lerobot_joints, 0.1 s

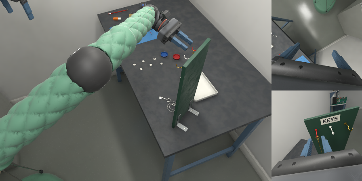R joints -47 144 23 75 69 -102 -63, 869 -697 432, -19 -93 -31, -98 20 0, 32. L joints 127 25 -93 99 -55 97 -104, 641 -34 551, 0 0 -100, 0 100 0, 110. Torso joints 680. Camera 162 -851 1063, 51 31 -80, 46 -89 -5
{"right_j1.pos": -47.2, "right_j2.pos": 143.6, "right_j3.pos": 23.5, "right_j4.pos": 74.5, "right_j5.pos": 69.4, "right_j6.pos": -101.7, "right_j7.pos": -63.1, "right_grip.pos": 29, "left_j1.pos": 127.1, "left_j2.pos": 25.1, "left_j3.pos": -92.8, "left_j4.pos": 99.4, "left_j5.pos": -55.1, "left_j6.pos": 96.9, "left_j7.pos": -104.2, "left_grip.pos": 100, "t1.pos": 679.6}

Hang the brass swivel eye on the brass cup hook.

{"right_j1.pos": -48.9, "right_j2.pos": 142.7, "right_j3.pos": 22.9, "right_j4.pos": 75.0, "right_j5.pos": 64.4, "right_j6.pos": -102.8, "right_j7.pos": -62.1, "right_grip.pos": 29, "left_j1.pos": 127.0, "left_j2.pos": 25.1, "left_j3.pos": -92.9, "left_j4.pos": 99.6, "left_j5.pos": -55.2, "left_j6.pos": 96.8, "left_j7.pos": -104.1, "left_grip.pos": 100, "t1.pos": 681.3}
